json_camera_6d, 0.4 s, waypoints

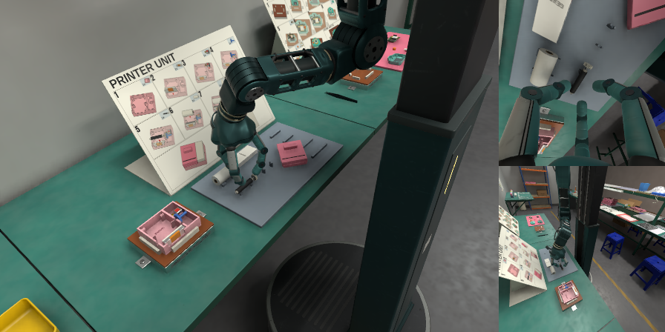R -13 17 840, 19 83 53, 74 23 -63, 37, tips 0 -29 154, 25 14 153, -20 12 152. Base. Camera 590, -7 -78 -62
{"arm": {"position": [-0.013, 0.017, 0.840], "rotation": [0.640, -0.511, 0.574, 0.745, 0.228, -0.627], "gripper": 0.037, "thumb": [0.000, -0.029, 0.154], "index": [0.025, 0.014, 0.153], "middle": [-0.020, 0.012, 0.152]}, "base": [0.000, 0.000, 0.000]}

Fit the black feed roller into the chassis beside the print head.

{"arm": {"position": [-0.013, 0.024, 0.846], "rotation": [0.639, -0.512, 0.575, 0.746, 0.227, -0.626], "gripper": 0.027, "thumb": [0.000, -0.021, 0.153], "index": [0.020, 0.011, 0.153], "middle": [-0.018, 0.011, 0.153]}, "base": [0.000, 0.000, 0.000]}
